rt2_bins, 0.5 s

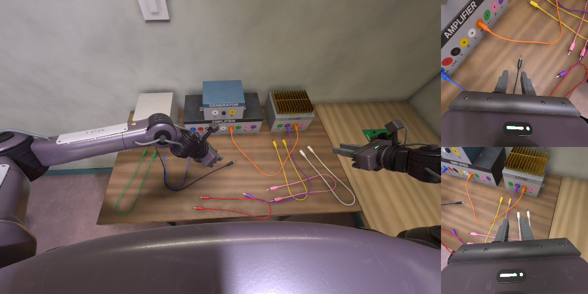R 400 -427 980, 65 28 -71, 39 -92 0, 24. L 448 -11 891, 27 -45 -85, -85 -52 1, 27. Base. Camera 123 -6 1475, 53 -3 -85, -6 -100 0

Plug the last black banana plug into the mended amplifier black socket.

0 118 108 134 128 126 134 199 132 94 87 133 131 113 193 128 128 128
